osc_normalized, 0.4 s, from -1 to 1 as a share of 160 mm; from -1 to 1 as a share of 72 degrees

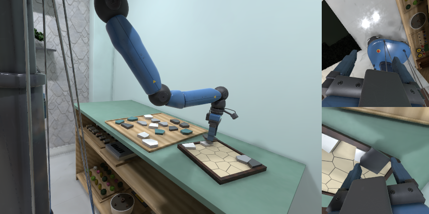R 230 -720 818, 0 1 -100, 86 -51 0, 79. L 321 225 817, 0 0 -100, 0 -100 0, 94. Base. Camera -563 -367 1133, 97 -8 -23, -6 -99 11

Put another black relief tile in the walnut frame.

[-0.039, -0.247, -0.043, -0.002, 0.005, 0.110, -0.49, 0.000, 0.000, 0.000, 0.000, 0.000, 0.000, -1.00, 0.000, 0.000, 0.000]
